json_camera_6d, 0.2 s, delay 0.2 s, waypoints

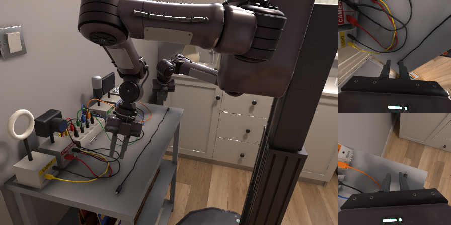R -39 -73 1241, -11 62 78, 99 -2 15, 23. L -169 135 765, -25 96 10, 92 20 34, 23. Base. Camera 567, 5 -89 -45
{"right": {"position": [-0.039, -0.073, 1.241], "rotation": [-0.106, -0.786, 0.609, 0.989, -0.018, 0.148], "gripper": 0.023}, "left": {"position": [-0.169, 0.135, 0.765], "rotation": [-0.310, -0.174, 0.935, 0.918, 0.200, 0.342], "gripper": 0.023}, "base": [0.000, 0.000, 0.000]}

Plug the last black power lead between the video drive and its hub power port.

{"right": {"position": [-0.011, -0.061, 1.241], "rotation": [0.152, -0.778, 0.609, 0.988, 0.108, -0.108], "gripper": 0.023}, "left": {"position": [-0.158, 0.176, 0.735], "rotation": [-0.009, 0.171, 0.985, 0.979, 0.200, -0.026], "gripper": 0.023}, "base": [0.000, 0.000, 0.000]}
